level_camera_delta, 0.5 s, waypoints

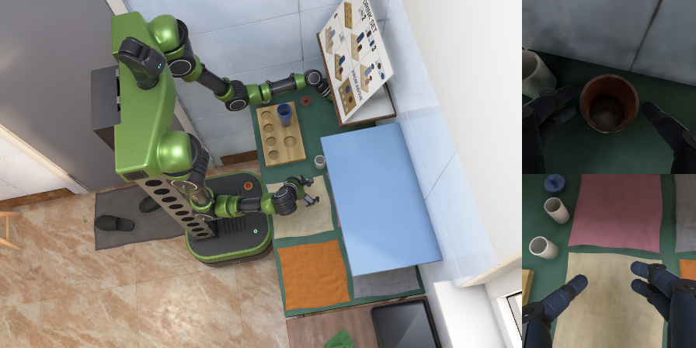R -21 1667 619, 51 85 16, 30 0 -95, 50, tips 0 -34 145, 12 33 147, -12 33 147. L 180 1786 1106, 68 71 21, 30 0 -95, 76, tips 0 47 146, 12 -47 147, -12 -46 147. Base. Camera 1825, -12 91 39, 99 13 0

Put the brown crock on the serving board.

R500500500500500500501t500500500i500501500m500501500 L500499500501499500483t500492500i500509500m500508500 B500500500
